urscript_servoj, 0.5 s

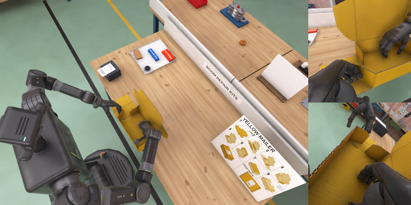R joints 39 18 -56 80 68 -64 -48, 427 3 817, 1 0 -100, 3 100 0, 57, tips 17 9 124, 21 81 124, 4 80 124, -13 82 122, -27 84 109. L joints -4 65 -39 121 29 -24 69, 319 198 845, -1 -56 -83, -100 2 0, 45, tips 15 -16 125, 21 -76 125, 4 -77 125, -12 -78 122, -27 -80 109. Torso joints 376. Base. Camera 243 -389 2060, 26 39 -89, 85 -53 1
servoj([0.6822, 0.3226, -0.9703, 1.3972, 1.1814, -1.1233, -0.8437]) # right
rq_move(104) # right
set_thumb([0.017, 0.009, 0.124]) # right
set_index([0.021, 0.081, 0.124]) # right
set_middle([0.004, 0.080, 0.124]) # right
set_ring([-0.013, 0.082, 0.122]) # right
set_little([-0.027, 0.084, 0.109]) # right
servoj([-0.0675, 1.1401, -0.6734, 2.1075, 0.4994, -0.4237, 1.2065]) # left
rq_move(135) # left
set_thumb([0.015, -0.016, 0.125]) # left
set_index([0.021, -0.076, 0.125]) # left
set_middle([0.004, -0.077, 0.125]) # left
set_ring([-0.012, -0.078, 0.122]) # left
set_little([-0.027, -0.080, 0.109]) # left
set_torso([0.376])
set_base([0.000, 0.000, 0.0000])

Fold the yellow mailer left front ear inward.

servoj([0.6615, 0.3217, -0.9751, 1.3665, 1.1868, -1.1027, -0.8818]) # right
rq_move(144) # right
set_thumb([0.015, 0.016, 0.124]) # right
set_index([0.021, 0.079, 0.125]) # right
set_middle([0.004, 0.079, 0.125]) # right
set_little([-0.027, 0.085, 0.109]) # right
servoj([-0.0056, 0.9660, -0.7070, 2.1334, 0.4196, -0.5977, 1.1949]) # left
rq_move(131) # left
set_thumb([0.015, -0.017, 0.125]) # left
set_index([0.021, -0.079, 0.125]) # left
set_middle([0.004, -0.078, 0.125]) # left
set_base([0.000, 0.000, 0.0002])
